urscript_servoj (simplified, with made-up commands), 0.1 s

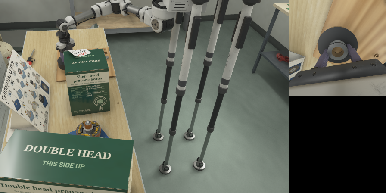R joints 56 89 -102 82 -90 78 69, 802 -151 90, 0 0 -100, -68 -74 1, 58. Torso joints 676. Base. Camera 556 1378 1035, -14 -76 -64, -99 13 6
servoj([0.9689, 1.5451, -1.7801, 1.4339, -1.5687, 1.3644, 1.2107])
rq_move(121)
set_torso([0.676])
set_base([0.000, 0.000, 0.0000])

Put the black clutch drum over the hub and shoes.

servoj([0.9837, 1.6187, -1.7234, 1.4796, -1.5106, 1.4241, 1.2444])
rq_move(149)
